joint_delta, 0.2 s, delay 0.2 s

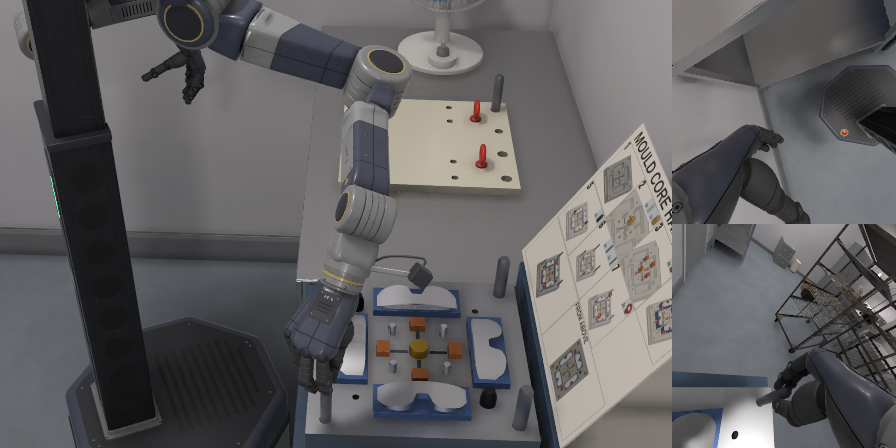R joints 40 72 91 73 -96 -53 39, 91 -720 132, -1 1 -100, -81 -58 0, 8, tips 15 35 124, 24 58 125, 6 57 125, -10 43 56, -22 42 51. L joints -11 -41 13 135 -1 -100 0, 116 257 63, -67 14 -73, -75 -9 66, 96, tips 15 12 123, 21 -106 124, 4 -106 125, -13 -107 122, -28 -104 102. Torso joints 691. Base. Camera -244 -1524 1087, 31 72 -62, 92 -39 1

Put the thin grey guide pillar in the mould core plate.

R501490503495505505506492t500512496i498493498m500493497r500500500l500500500 B500500500
